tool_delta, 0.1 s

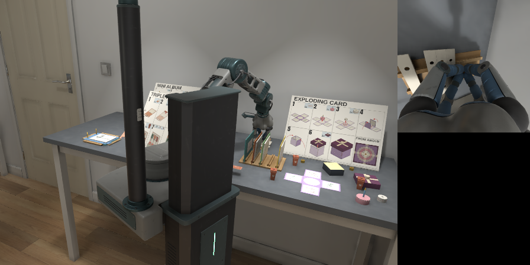R 360 523 1440, 17 89 42, 89 -32 32, 5, tips 0 -12 158, 13 0 158, 0 12 158, -12 0 158. Base. Camera 557, 1 33 94, 100 -3 0

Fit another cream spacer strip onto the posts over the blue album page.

R490490493505494500498t500501500i499500500m500500500r501500500 B500500500
